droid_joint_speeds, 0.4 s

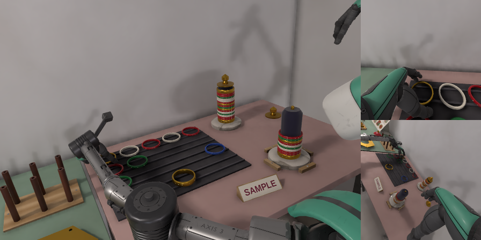R joints 158 51 -64 92 -68 111 -153, 420 -198 365, 0 -1 -100, 87 50 -1, 96, tips 15 -12 123, 21 106 124, 4 106 125, -13 107 122, -28 104 102. L joints 115 47 -82 38 104 -45 21, 826 436 27, 32 -48 -82, -89 -45 -8, 81, tips 16 0 124, 24 -97 126, 5 -94 125, -10 -40 66, -21 -39 59. Torso joints 56. Base. Camera -43 504 507, 84 -35 -41, -41 -91 -9

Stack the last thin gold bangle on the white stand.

[0.00, 0.00, 0.00, 0.00, 0.00, 0.00, 0.00, 0.00, 0.000, 0.000, 0.000, 0.000, 0.000, 0.000, 0.000, 0.000, 0.000, 0.000, 0.000, 0.000, 0.000, 0.000, 0.000, 0.00, 0.00, 0.00, 0.00, 0.00, 0.00, 0.00, 0.46, 0.003, -0.028, 0.001, 0.000, 0.000, 0.000, -0.002, 0.010, 0.000, 0.000, 0.000, 0.000, 0.000, 0.000, 0.000, 0.000, 0.000, 0.000, 0.000]
